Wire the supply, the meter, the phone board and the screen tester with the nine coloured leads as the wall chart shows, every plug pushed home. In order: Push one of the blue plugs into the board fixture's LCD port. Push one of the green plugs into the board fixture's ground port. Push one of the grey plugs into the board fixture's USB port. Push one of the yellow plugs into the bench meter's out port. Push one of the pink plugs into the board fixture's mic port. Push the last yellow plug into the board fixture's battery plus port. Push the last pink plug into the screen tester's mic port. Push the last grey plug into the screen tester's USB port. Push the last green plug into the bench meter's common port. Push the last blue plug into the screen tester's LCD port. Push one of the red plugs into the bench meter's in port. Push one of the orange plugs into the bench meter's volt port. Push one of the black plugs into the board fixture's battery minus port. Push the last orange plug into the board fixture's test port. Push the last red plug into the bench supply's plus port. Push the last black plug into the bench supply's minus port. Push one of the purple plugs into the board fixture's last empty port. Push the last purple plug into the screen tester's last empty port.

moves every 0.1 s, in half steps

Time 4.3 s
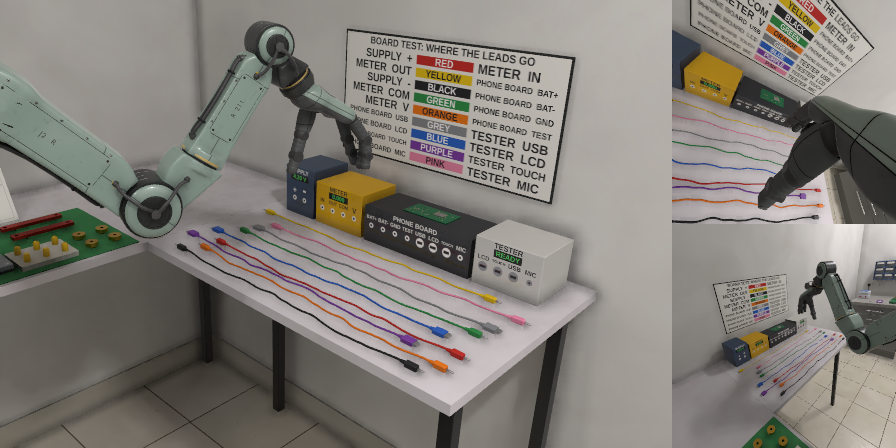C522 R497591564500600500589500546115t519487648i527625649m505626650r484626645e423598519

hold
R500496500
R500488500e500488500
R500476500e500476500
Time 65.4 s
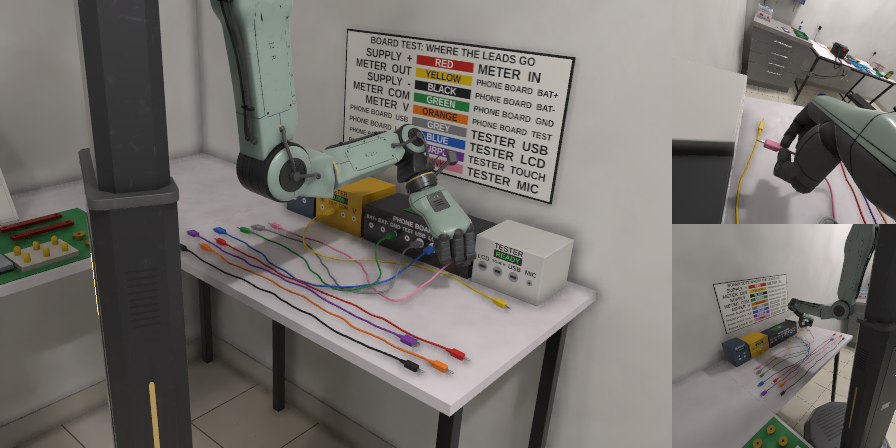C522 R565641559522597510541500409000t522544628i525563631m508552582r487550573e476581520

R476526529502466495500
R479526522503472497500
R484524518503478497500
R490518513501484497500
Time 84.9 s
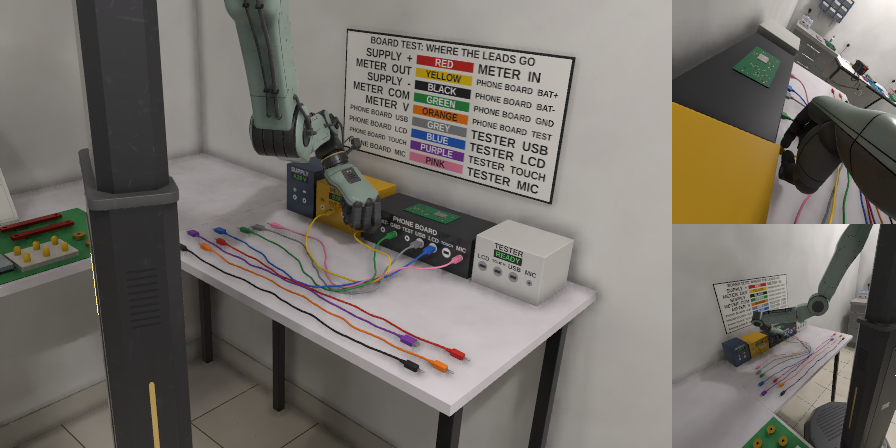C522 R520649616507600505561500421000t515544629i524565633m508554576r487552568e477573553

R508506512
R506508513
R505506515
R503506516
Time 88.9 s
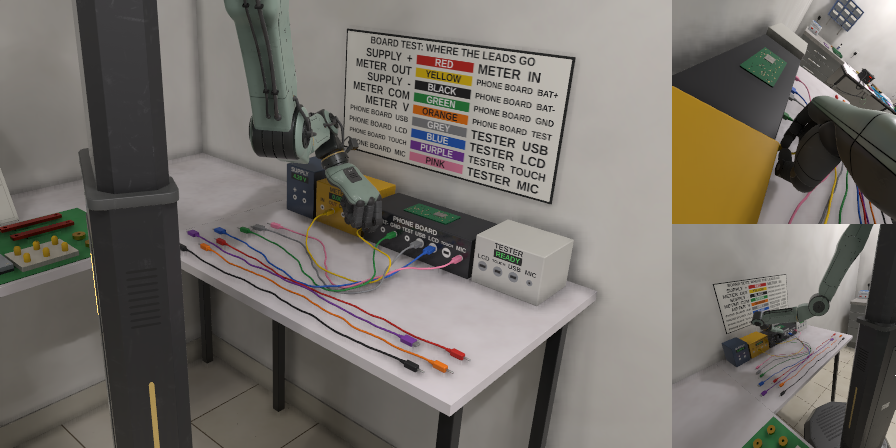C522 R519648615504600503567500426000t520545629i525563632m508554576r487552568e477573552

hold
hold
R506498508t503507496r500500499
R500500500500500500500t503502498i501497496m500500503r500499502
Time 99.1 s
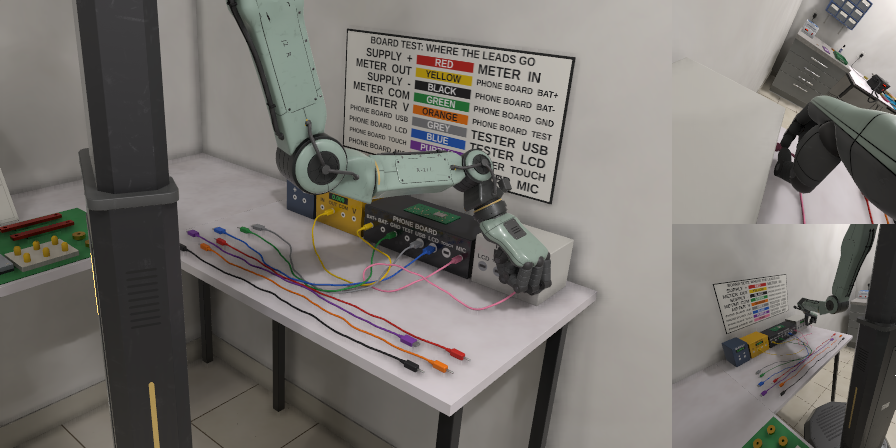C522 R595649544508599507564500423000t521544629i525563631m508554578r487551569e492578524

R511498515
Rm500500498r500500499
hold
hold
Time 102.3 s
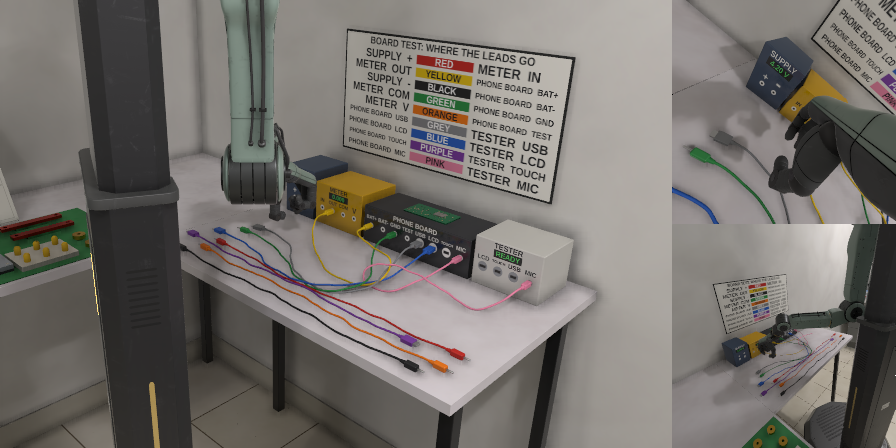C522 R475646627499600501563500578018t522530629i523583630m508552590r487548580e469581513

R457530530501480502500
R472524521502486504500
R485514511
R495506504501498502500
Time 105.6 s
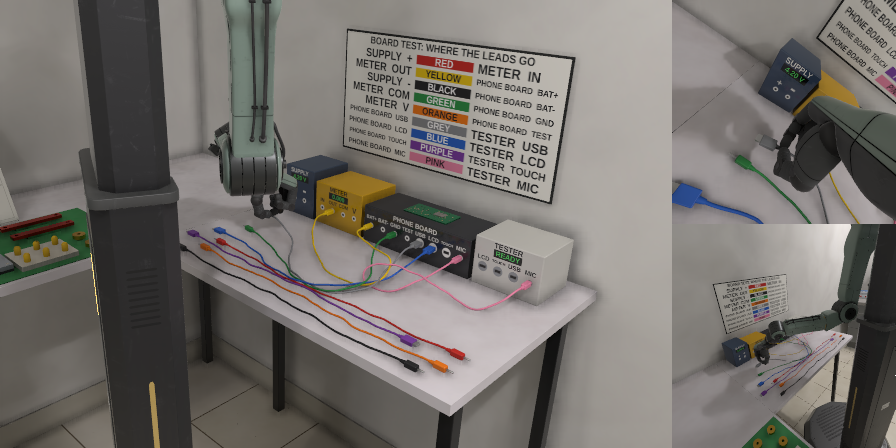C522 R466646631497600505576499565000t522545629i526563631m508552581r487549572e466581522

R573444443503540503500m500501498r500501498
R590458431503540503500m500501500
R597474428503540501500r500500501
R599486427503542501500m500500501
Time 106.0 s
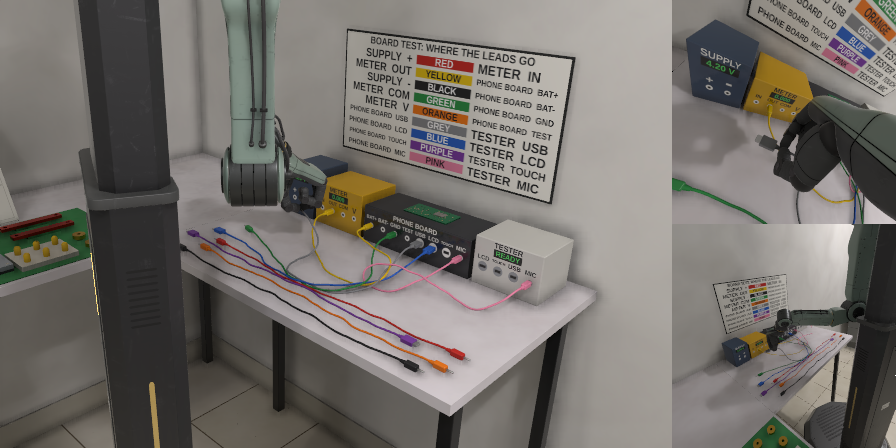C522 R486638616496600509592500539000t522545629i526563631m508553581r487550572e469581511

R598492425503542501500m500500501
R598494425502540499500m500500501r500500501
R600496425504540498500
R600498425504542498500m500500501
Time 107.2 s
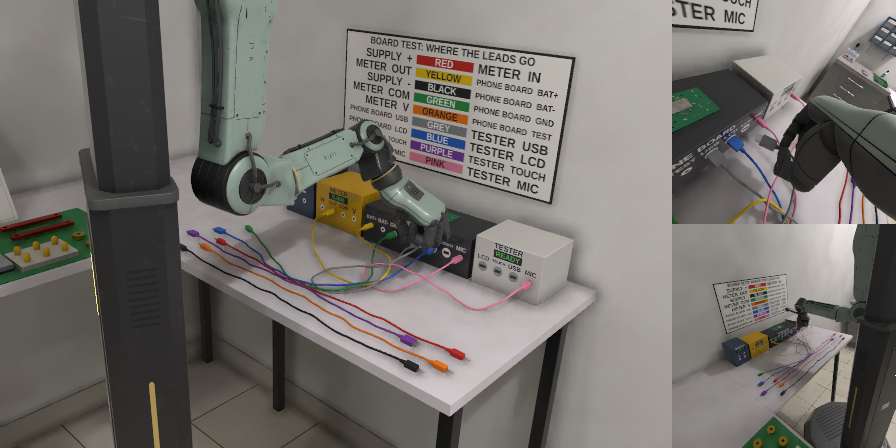C522 R551638568509598519587501451000t522545629i526563631m508553582r487550573e461581503

R596514426504536494500
R589516434504532494500
R580518440502530495500
R570518447502526495500
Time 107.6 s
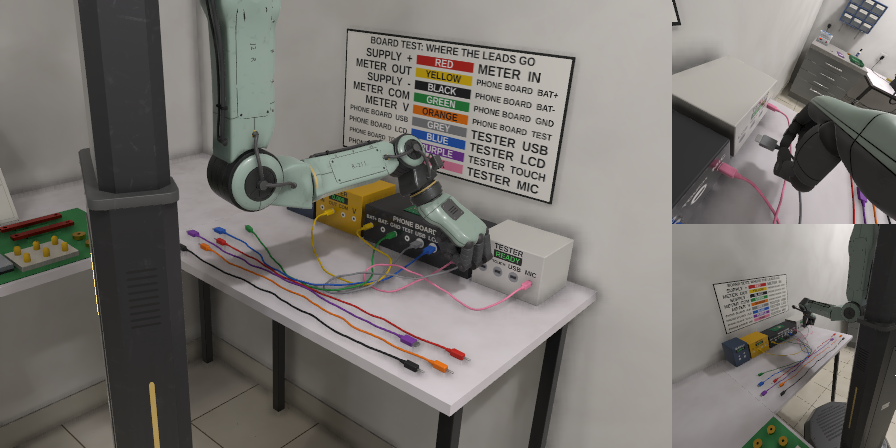C522 R570641554515597519574502432000t522545629i526563631m508553582r487550573e466581510

R558520454502522495500
R547520463500518496500
R540518471500514496500
R530516480500510496500
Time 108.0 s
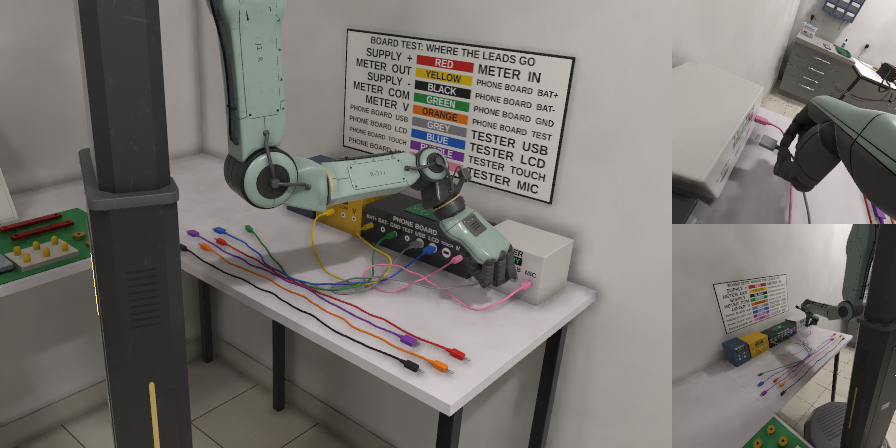C522 R581646546520596519565501424000t522545629i526563631m508553582r487550573e471581514

R519514485499508498500
R513512490499506498500
R510508493m500500499r500500499
R506504495m500500498
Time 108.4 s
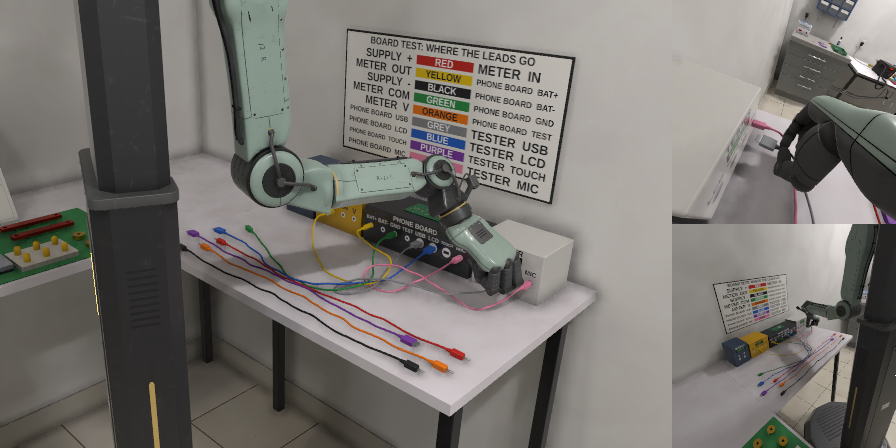C522 R583648544521596518562501422000t522545629i526563631m508553582r487550572e474581515

R503502497500502500500r500501498
Rm500500498
hold
R500500500
hold
R497498499
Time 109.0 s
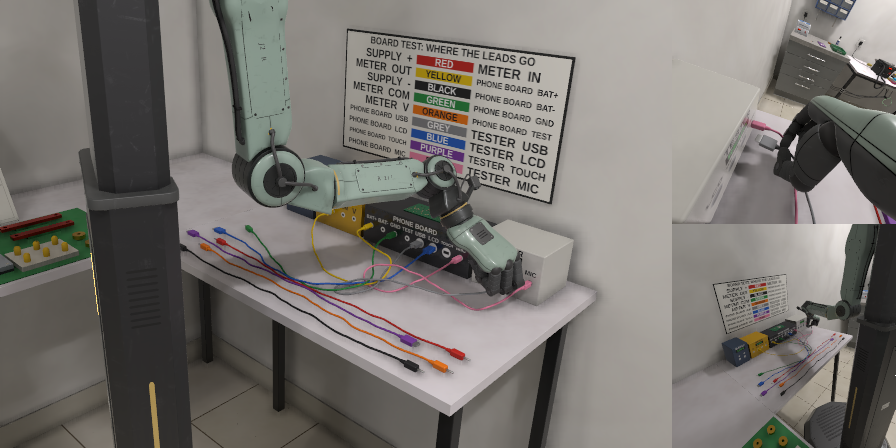C522 R584648544521596518562501421000t522545629i526563631m508553579r487551571e474581515

R488486492498508501500
R475474483495518504500r500500499
R461466471495528509500m500500499
R450464466494536511500
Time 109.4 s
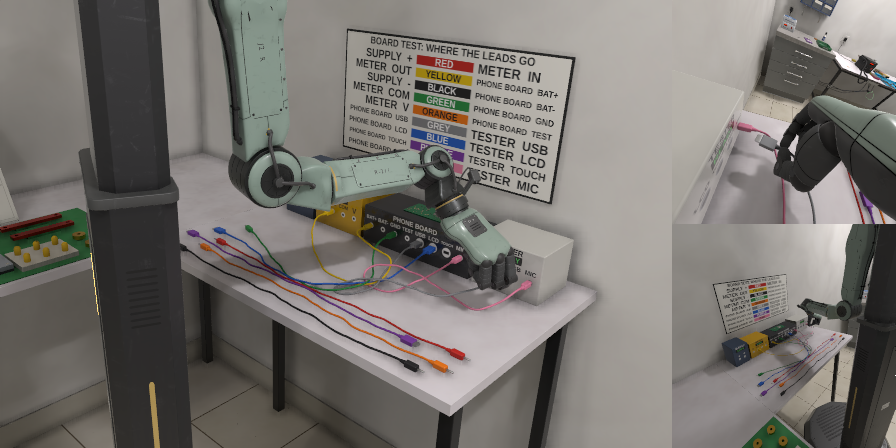C522 R578643540520597513551501414000t522545629i526563631m508553579r487551570e473581515

R446476463494538511500
R445494461494538511500m500500501r500500501
R446524463495538513500m500500502r500499502
R453548468497534512500
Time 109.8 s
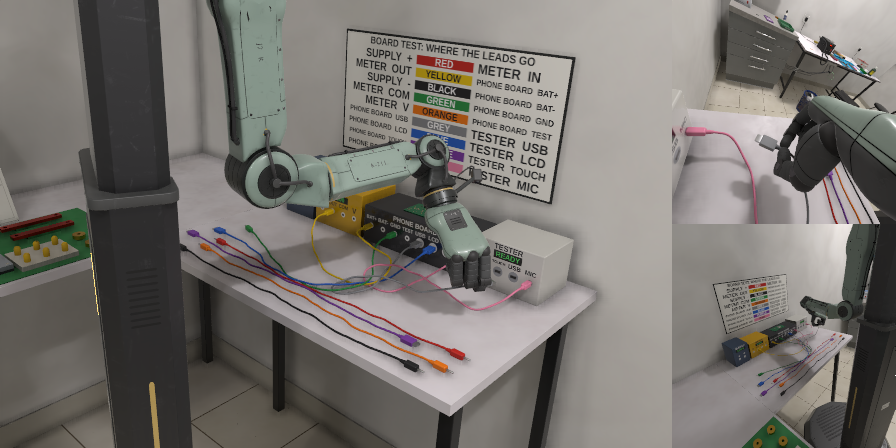C522 R566642531515599504524500403000t522545629i526563631m508553580r487550571e472581514

R468558477498524510500m500500502r500499502
R483556486498514505500
R490544493499506503500
R495532498499502503500m500500501
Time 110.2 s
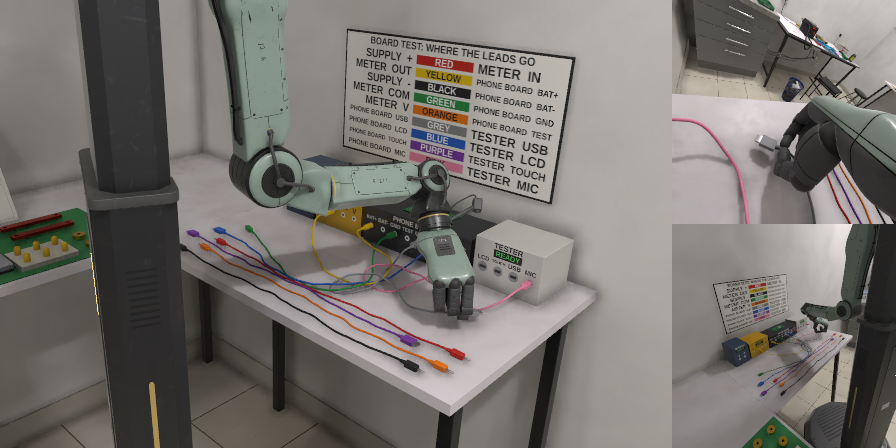C522 R561654528511599501512500401000t522545629i526563631m508553581r487549573e473581515

R497522499
R499514498
R500508500m500500499r500501499
Rm500500498
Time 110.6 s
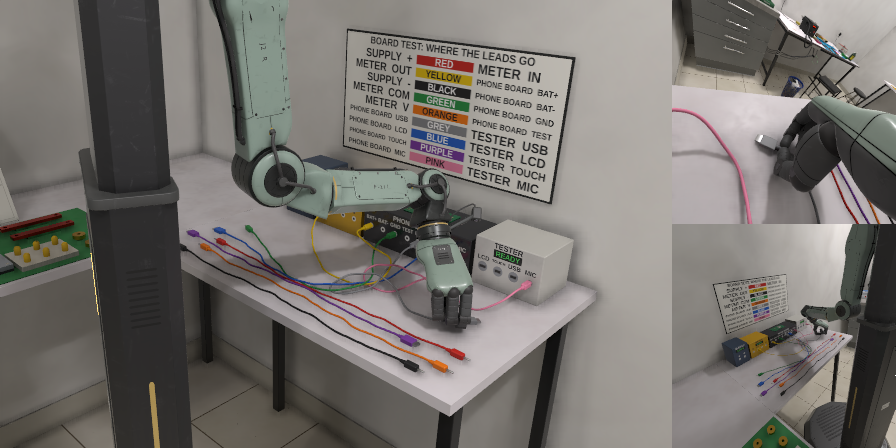C522 R561658527510599501512500401000t522545629i526563631m508553582r487550572e474581516

Rr500501498
Rm500500498
hold
Rt500499499i499502499m500500502r500499502
Rt500492500i498512500m500500507r500498506
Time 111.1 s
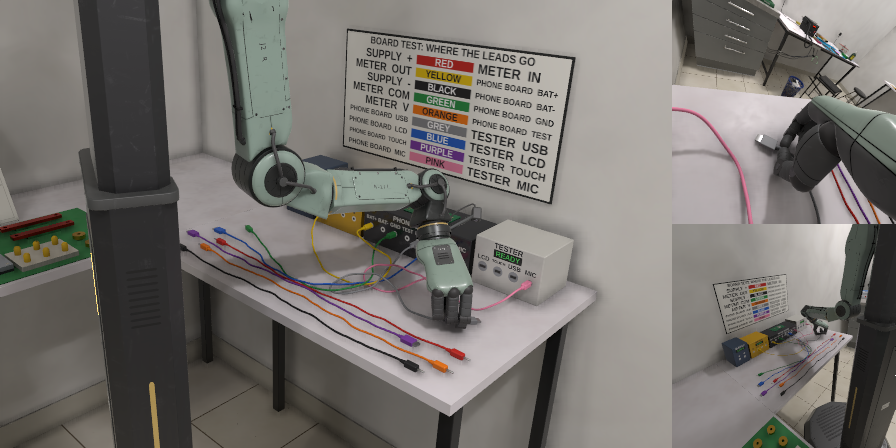C522 R561658527510599501512500401000t522545629i525563631m508553580r487550571e474581516

Rt500487501i497518500m500501506r500498508
Rt500487502i498516500m500501505r500499506
hold
Rt500497499m500499504
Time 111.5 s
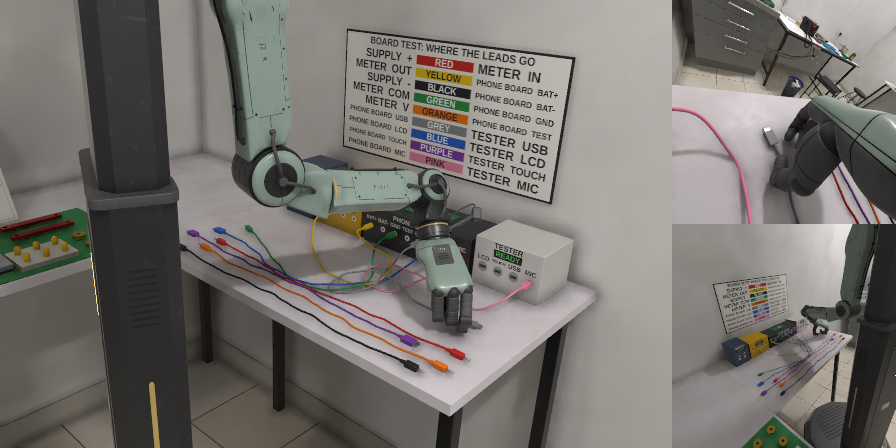C522 R561658527510599501512500401017t522531630i523581630m508554587r487548579e474581515

Ri500501500r500500501
hold
hold
R497496499502502499500
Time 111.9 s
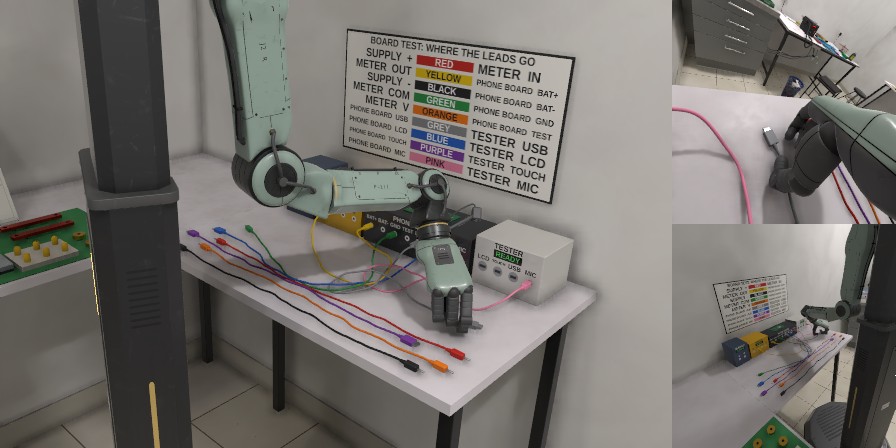C522 R561658527510599501512500401018t522531629i523582630m508552590r487548580e474581515

R497488499
R496478500500500500500
R484472498
R472470497499500503500
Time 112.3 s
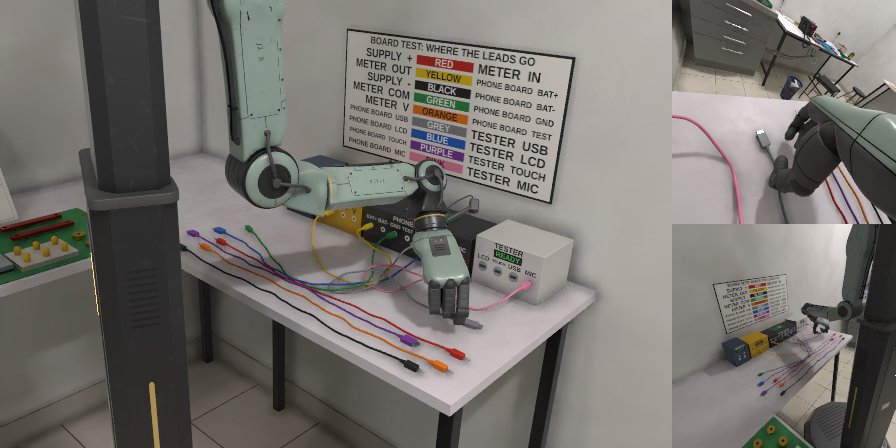C522 R558653527510599501511500401018t522531629i523582630m508552590r487548580e472581514

R470482496
R472494497501500502500
R479498498
R489496500499500503500
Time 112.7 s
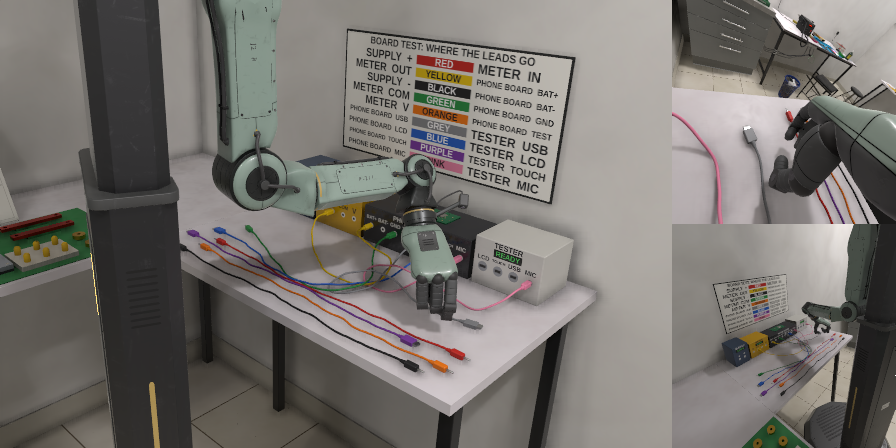C522 R552651526509600502511500401018t522531629i523582630m508552590r487548580e467581511

hold
hold
hold
R503500503500510500500
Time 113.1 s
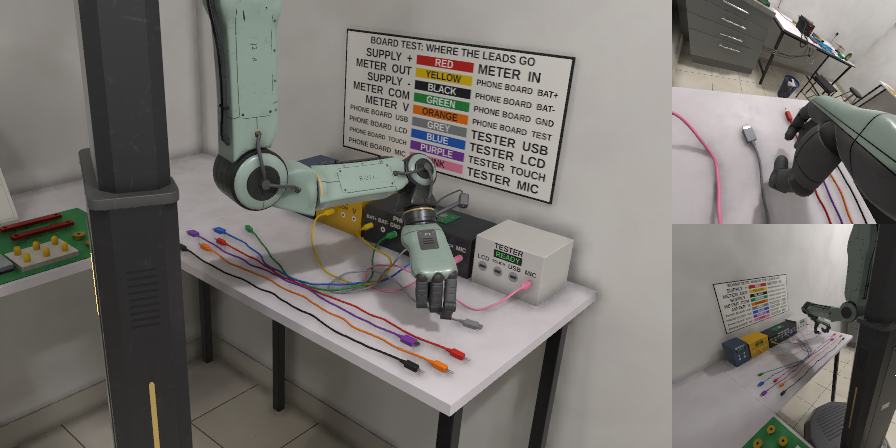C522 R552651527508600501510500401018t522531629i523582630m508552590r487548580e467581511

R505500506502520499500
R510500513502532499500
R514500516500542500500
R516500517501544502500
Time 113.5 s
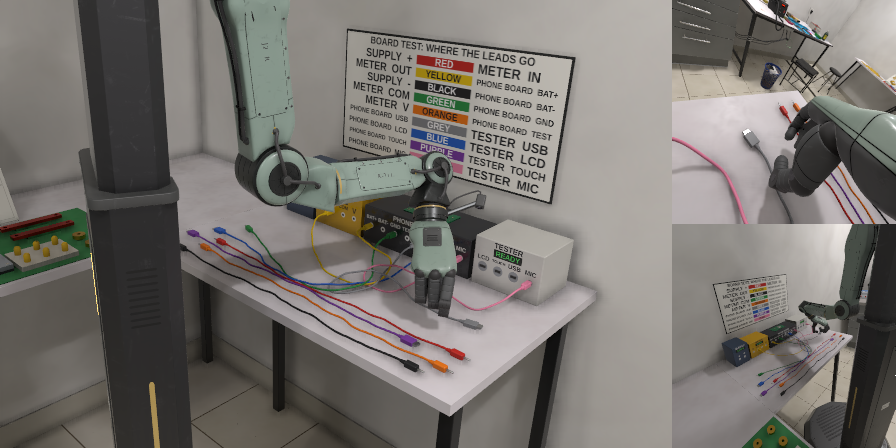C522 R555651529510600499483501401018t522531629i523582630m508552590r487548580e476581516

R516500517503542501500
R513500514502538499500
R509500511500530500500
R506498508501520502500
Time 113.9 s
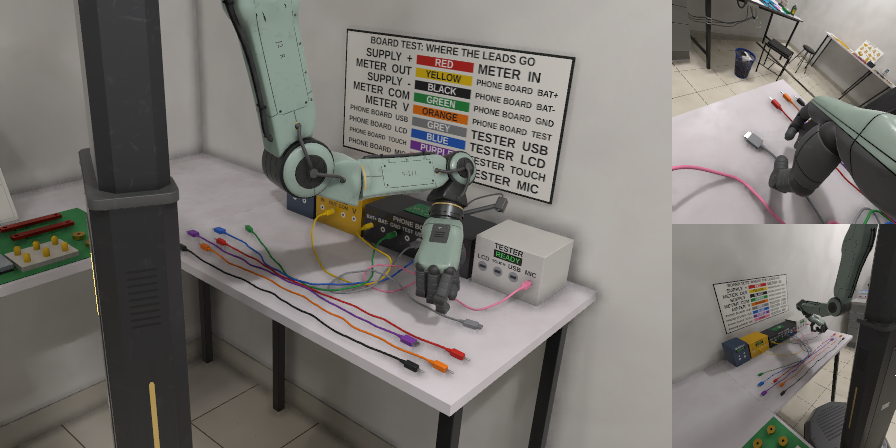C522 R557651532509600498458502409018t522530629i523582630m508552590r487548580e486579522

R505498506501514502500
R503500503500508500500
hold
hold
hold
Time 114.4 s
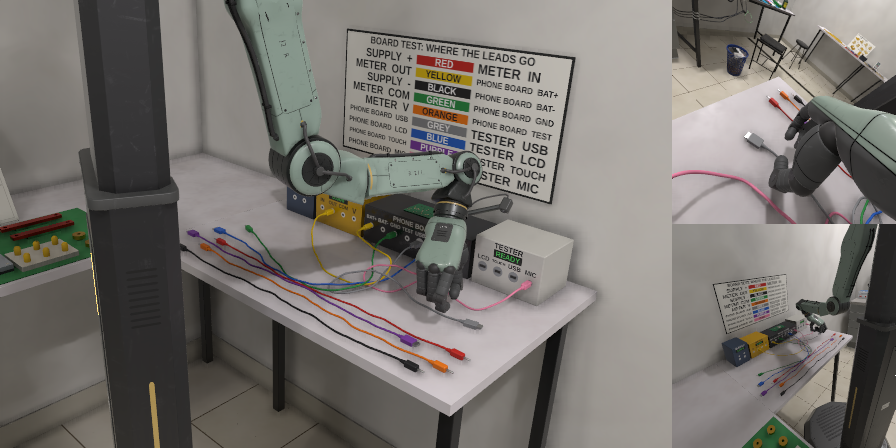C522 R558651533509600497454502411018t522530629i523582630m508552590r487548580e489579523

R512512492502510504500t500504500i500497500
R525526487503520507500t500505500i500495500
R527530488504522509500
R520526491502520510500i501495500
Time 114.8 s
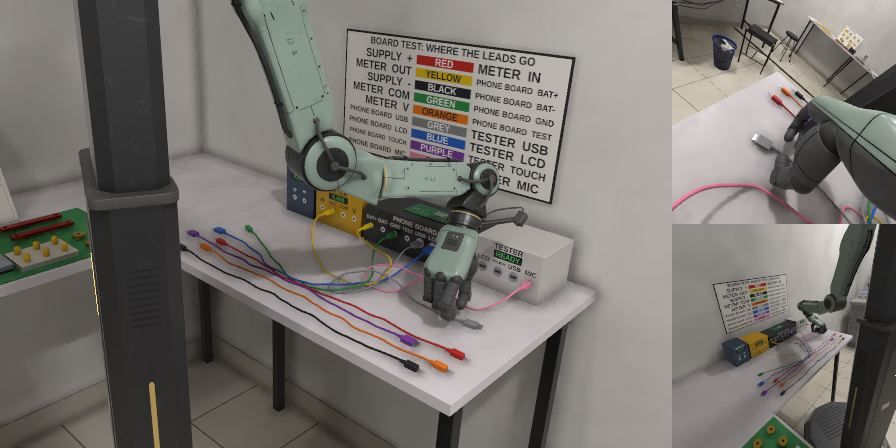C522 R562655531504600499444501417011t522535629i523578630m508552590r487548580e497576525

R511520495t500501500i501495500
R502514499t500501500i501495500
R498508501t500503500i500495500
Rt500503500i500495500
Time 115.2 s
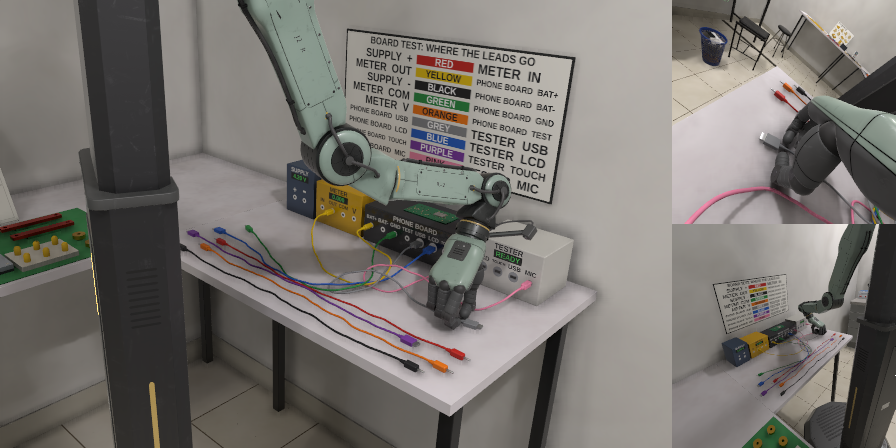C522 R563659530502600499440500420006t522537629i524572630m508552590r487548580e502575527

R502502499t500503500i500495500
Rt500503500i501495500
R500502500500502500500t500504500i500496501
Rt500504500i500496501
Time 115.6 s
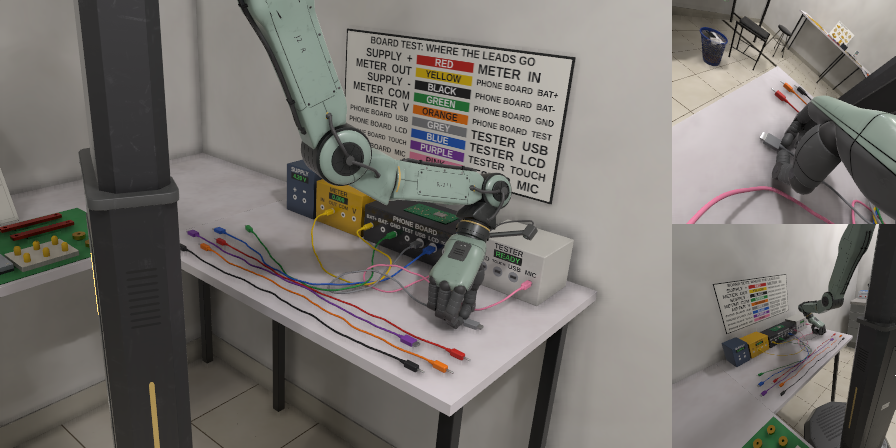C522 R563659530502600498439500420000t522541629i525566630m508552590r487548580e502575527

Rt500504500i500497500
Rt500505500
Rt500500499
Rt501503498i501496498m500500498r500500499
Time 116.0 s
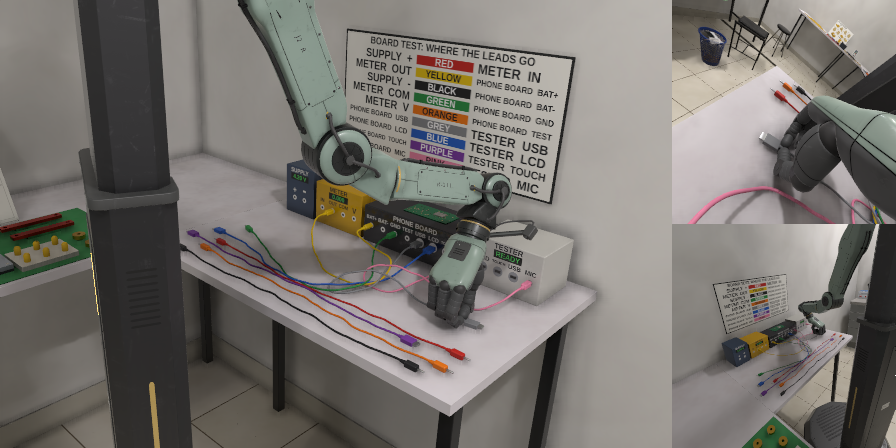C522 R563659530502600498439500421000t522544629i525564631m508552590r487548580e502575527

R500502500m500500496r500500497
R500496500r500500496
R502490499500498500500m500500496r500500496
R501480497501492497500m500500497
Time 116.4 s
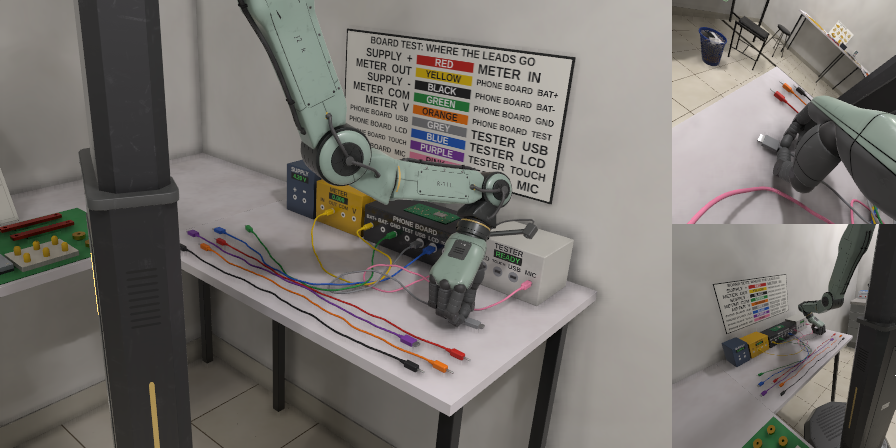C522 R563658530502600499440500420000t523544628i526562630m508553586r487548576e502575526

R501472497500486496500t500504499i500497499m500500497r500501498
R502464499499478494500t500504498i500496498m500500496r500501497
R507456501500470489500t501505498i501495498r500501497
R511452506498462490500t501506497m500500496r500501497
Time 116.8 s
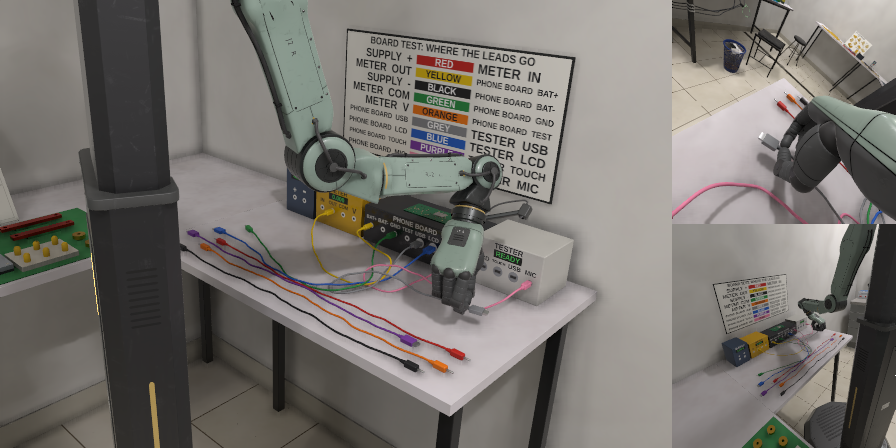C522 R564650530507600500454503411000t522544629i525562630m508553581r487549572e494578524

R517452510496456491500i501494497m500500497r500501497
R523462516496452491500t501507496m500501497r500501497
R526476519498452490500t501508496i501493496m500501498
R529486520498452490500m500501498r500501498
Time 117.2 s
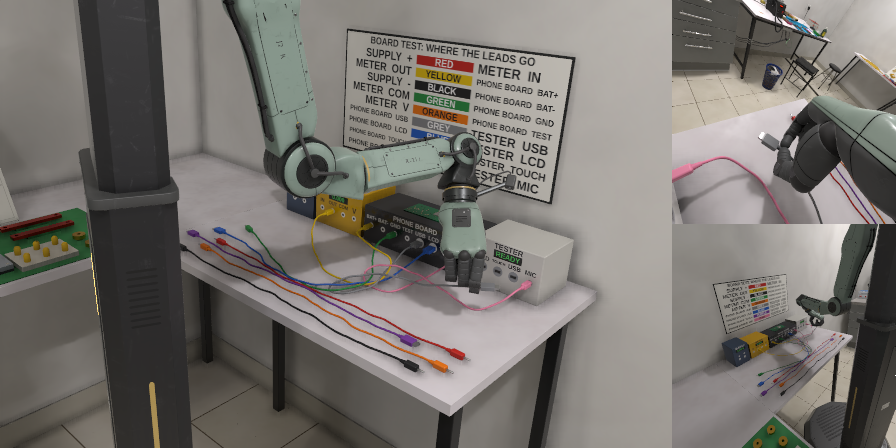C522 R569642533514599502487503401000t522544629i525562631m509554577r487551569e486579522

R531490521498452490500
R529496520498454490500
R529502520500454491500
R525506517500456491500
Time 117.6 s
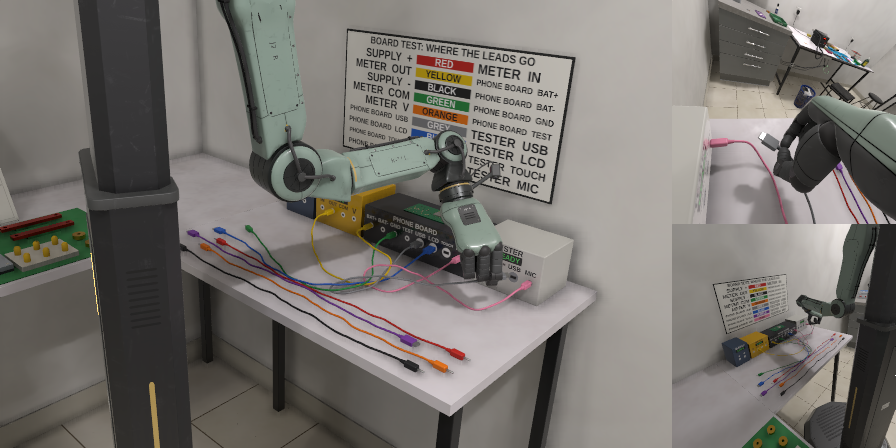C522 R576640538518598506523502403000t522544629i525562630m509554576r487551568e481580519

R523510516502462490500
R519516513503466492500
R518518512504470494500
R515520509502476495500
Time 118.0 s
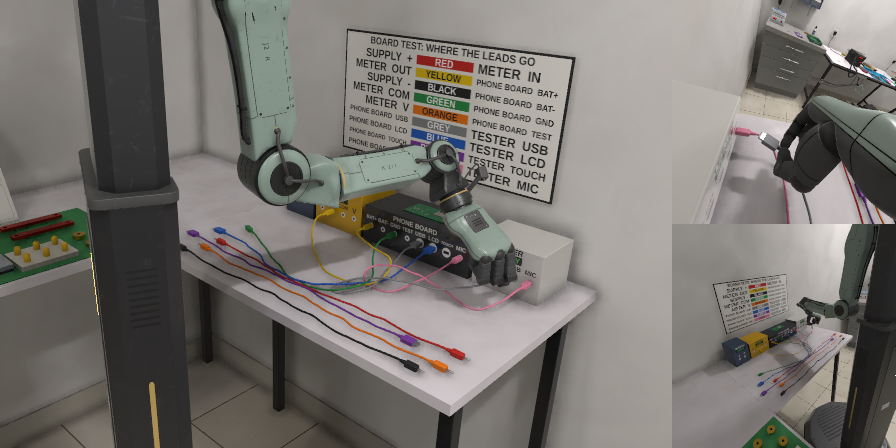C522 R581643542520597513549502413000t522544629i525562631m509554576r487551568e476581517

R512518508502480495500
R509516505503484497500
R506514504503488497500
R503510503t500507497i501494497
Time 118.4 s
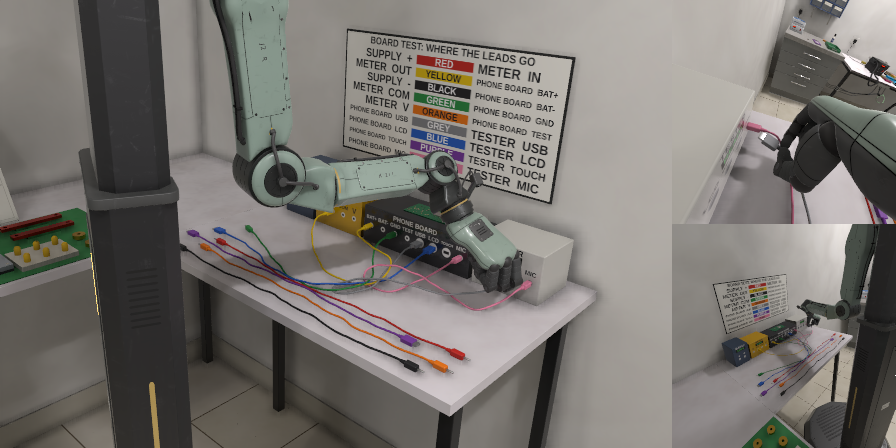C522 R583647543521596517559501420000t522544629i525562631m509554576r487551568e474581515

R503508501501496497500t501505498i501496498
R503504501t501504498m500500501r500500501
R501502502500498500500
Rt500504498m500499502r500499502
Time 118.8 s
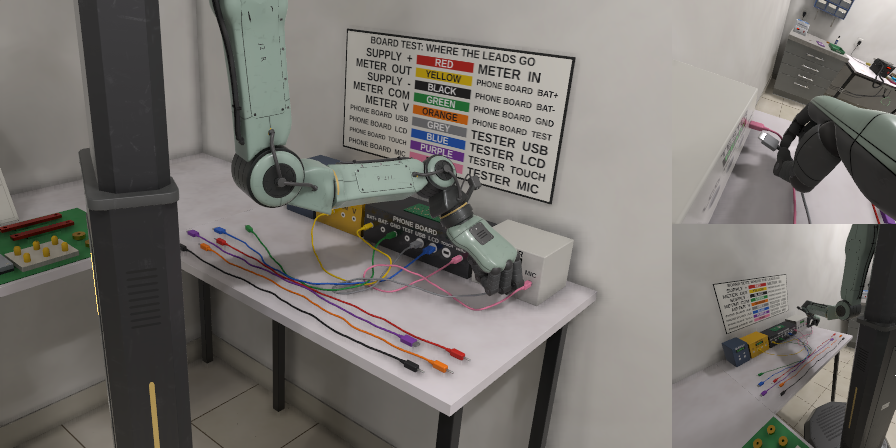C522 R583648543521596518561501421000t522544629i525562631m509554577r487551568e474581515

R500500500
hold
hold
R508500507488488508500
